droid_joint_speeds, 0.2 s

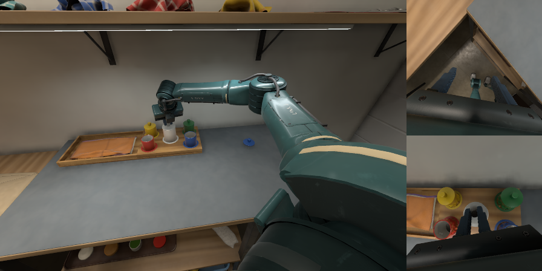R joints 94 46 -101 77 -113 64 58, 650 -347 121, 51 -19 -84, -33 -94 1, 15. L joints 78 59 -71 120 -98 97 59, 417 239 139, 14 0 -99, 0 -100 0, 80. Torso joints 401. Base. Head -42 36. Camera 94 -59 485, 60 -54 -59, -67 -74 0

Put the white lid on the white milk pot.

[-0.03, -0.01, -0.01, -0.01, -0.02, -0.03, 0.01, 0.92, 0.00, 0.00, 0.00, 0.00, 0.00, 0.00, 0.00, 0.28, 0.000, 0.000, 0.000, 0.00, 0.00, 0.00]
